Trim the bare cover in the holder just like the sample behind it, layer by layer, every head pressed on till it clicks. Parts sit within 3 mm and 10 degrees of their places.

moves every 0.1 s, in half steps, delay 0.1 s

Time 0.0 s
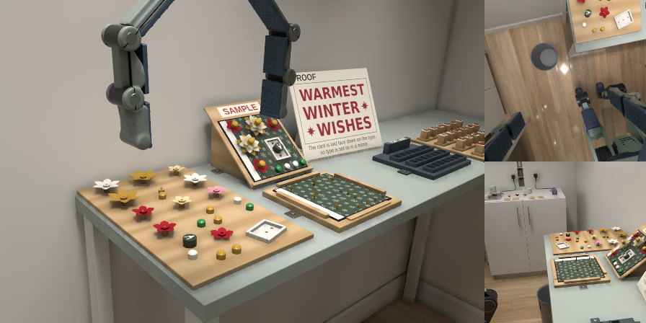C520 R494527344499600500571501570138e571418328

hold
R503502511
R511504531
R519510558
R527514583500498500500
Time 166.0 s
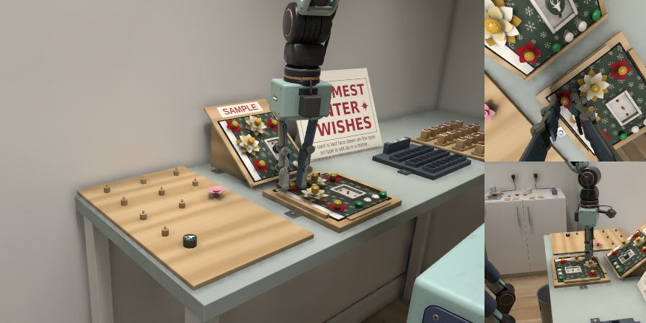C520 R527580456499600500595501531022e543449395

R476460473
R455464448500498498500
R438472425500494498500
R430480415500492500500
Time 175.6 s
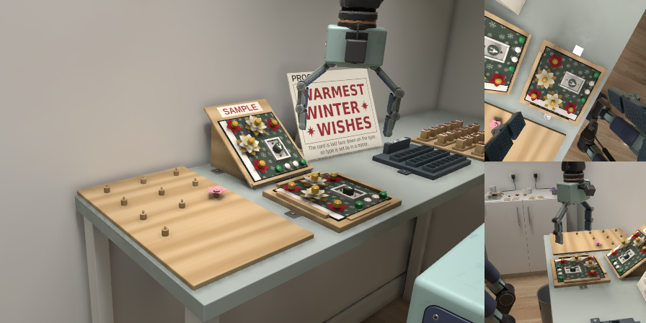C520 R547555452499600500599501486138e551434381

R500498500
hold
hold
hold
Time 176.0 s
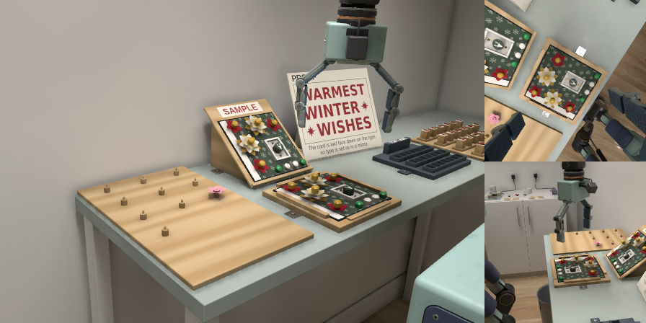C520 R547554452499600500600501491138e552433381

hold
hold
hold
hold
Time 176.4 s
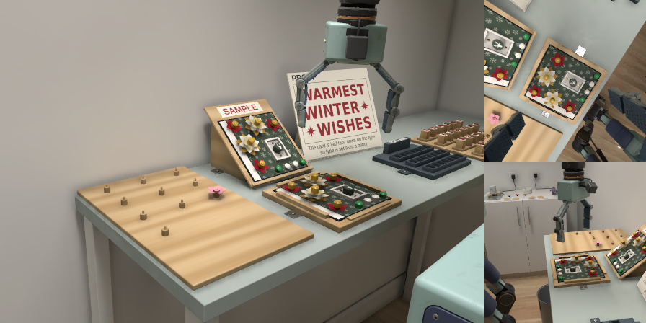C520 R547554452499600500600501490138e552433381

hold
hold
hold
hold
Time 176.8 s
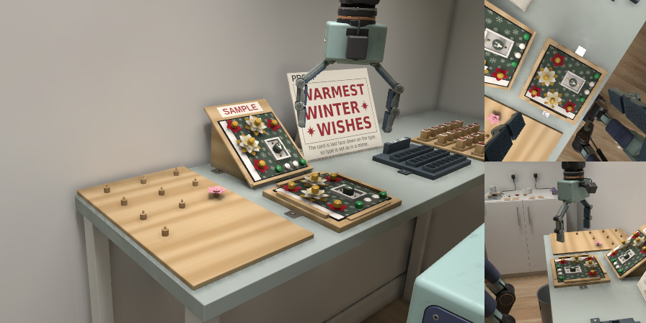C520 R547554452499600500600501490138e552433381

done
